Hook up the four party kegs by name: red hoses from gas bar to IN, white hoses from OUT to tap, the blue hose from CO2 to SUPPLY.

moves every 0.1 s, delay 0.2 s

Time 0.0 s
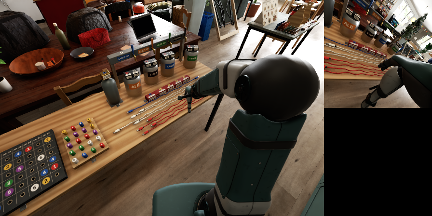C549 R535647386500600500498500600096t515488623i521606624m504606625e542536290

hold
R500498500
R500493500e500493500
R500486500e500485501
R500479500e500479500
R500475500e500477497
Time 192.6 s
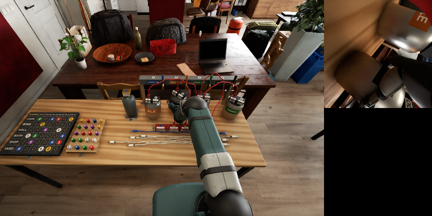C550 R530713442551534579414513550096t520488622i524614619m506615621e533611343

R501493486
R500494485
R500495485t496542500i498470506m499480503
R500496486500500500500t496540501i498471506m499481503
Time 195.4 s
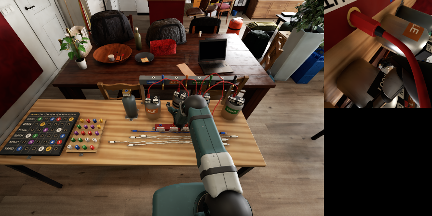C549 R530713437551533579414512550096t515475615i521619616m504620617e533609344

R504500509500501500500
R505501509
R505501510500501500500
R505502510
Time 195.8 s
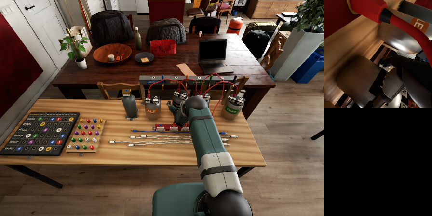C549 R532714441552533579415512551096t515475615i521619616m504620617e534611344

R504501509500501500500
R503500507
R502500504
hold
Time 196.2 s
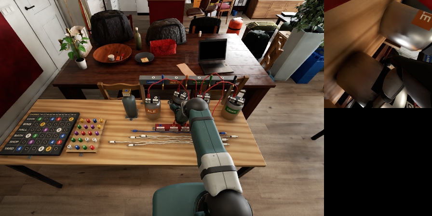C549 R534714444553533578416512552096t515475615i521619616m504620617e535613345

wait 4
R499500501
hold
hold
hold
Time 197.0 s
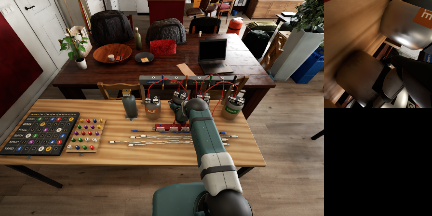C549 R534714445553533578416512552096t515475615i521619616m504620617e535614345

Rt500504503i500490506m500492505
Rt500512507i500486508m500489507
Ri500487507m500489507
Ri500500499m500502499
Rt500508502i499489503m500497499
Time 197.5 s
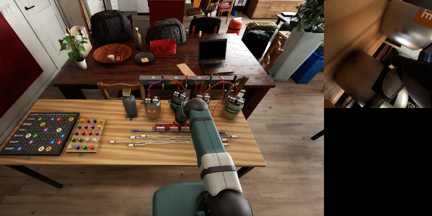C549 R533714444553533578415512552096t515480619i522614620m504613622e535614345

Rt501525505i499478505m500490500
Rt503542505i499464507m500481503
Rt503544505i499463507
Rt502546504i499462507m500481503
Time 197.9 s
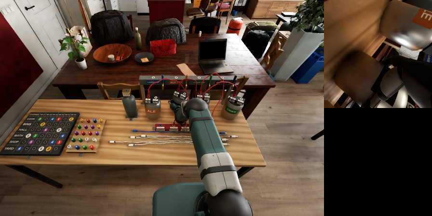C549 R533714444553533578415512552096t515482620i521612621m504612621e534614344

Rt501548504
Rm501483502
R505501500
hold
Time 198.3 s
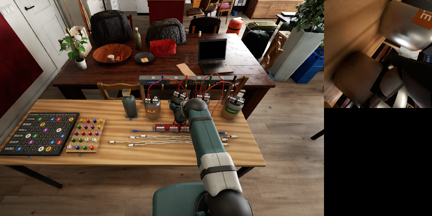C549 R533714444553533578415512552096t516481620i521610622m503609623e534614345

R504500500
R503497501
R502495501
R502492500
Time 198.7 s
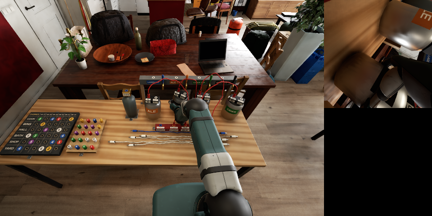C549 R533714444553533578415512552096t516483621i522611622m504611623e535613344

R502491498t498546502m500480502
R502491495
R502490492
R502490490
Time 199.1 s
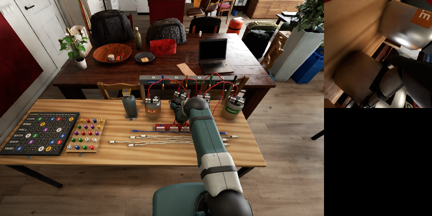C550 R534713442553534578416513552096t519485622i524613621m506613622e535611343

R502491488t499545501m499479502
R503491487
R504492487
R504494489
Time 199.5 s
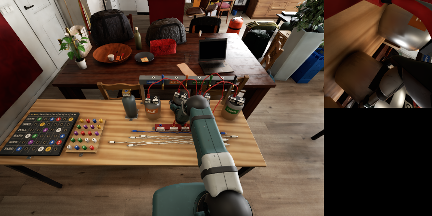C550 R534712439553533578415513552096t522486622i523613621m505613622e535609343

R504496490
R503497493
hold
hold
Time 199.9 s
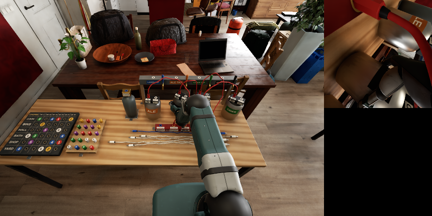C550 R534712437553533578415512552096t523486622i522613621m504613622e535608343

hold
hold
hold
R503495496
